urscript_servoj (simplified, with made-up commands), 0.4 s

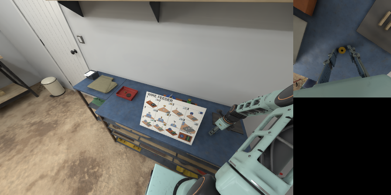R joints 31 54 11 96 -15 30 -56, 514 -195 806, 3 2 -100, 69 -72 1, 42. Torso joints 405. Base. Camera -5 165 1543, 65 26 -71, 37 -93 0
servoj([0.5453, 0.9361, 0.1963, 1.6791, -0.2543, 0.5306, -0.9769])
rq_move(177)
set_torso([0.405])
set_base([0.000, 0.000, 0.0000])

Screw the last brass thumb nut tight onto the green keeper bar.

servoj([0.5451, 0.9354, 0.1960, 1.6804, -0.2546, 0.5290, -0.9765])
rq_move(251)
